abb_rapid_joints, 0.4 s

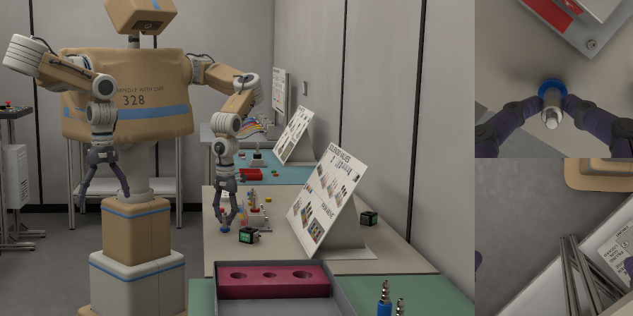R joints 110 47 -124 129 -67 -2 78, 298 -304 1017, 1 0 -100, 0 100 0, 126, tips 0 -74 146, 0 74 147. L joints 82 -1 -117 74 -62 -1 -14, 377 82 892, 0 0 -100, 100 -1 0, 15, tips 0 15 146, 0 -17 147. Torso joints 631. Base. Camera 1664 -1132 1426, -70 69 -19, 70 71 1
T_ROB_R: MoveAbsJ [109.9,46.6,-123.7,129.1,-66.9,-1.8,78.2], vmax, fine, tool0;
T_ROB_R: g_MoveTo 126.1;
T_ROB_R: Set_thumb [0.0,-74.4,146.1];
T_ROB_R: Set_index [0.0,73.7,146.7];
T_ROB_L: MoveAbsJ [82.2,-1.4,-116.8,73.8,-62.2,-0.9,-13.6], vmax, fine, tool0;
T_ROB_L: g_MoveTo 14.8;
T_ROB_L: Set_thumb [0.0,14.7,146.5];
T_ROB_L: Set_index [0.0,-16.7,147.0];
Set_torso [631.0];
Set_base [0.0,0.0,0.0];

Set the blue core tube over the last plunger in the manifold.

T_ROB_R: MoveAbsJ [110.0,46.7,-123.7,129.2,-66.9,-1.8,78.3], vmax, fine, tool0;
T_ROB_L: MoveAbsJ [87.0,1.9,-107.7,81.7,-72.0,-1.0,19.9], vmax, fine, tool0;
T_ROB_L: g_MoveTo 0.2;
T_ROB_L: Set_thumb [0.0,-7.2,135.7];
T_ROB_L: Set_index [0.0,15.5,129.6];
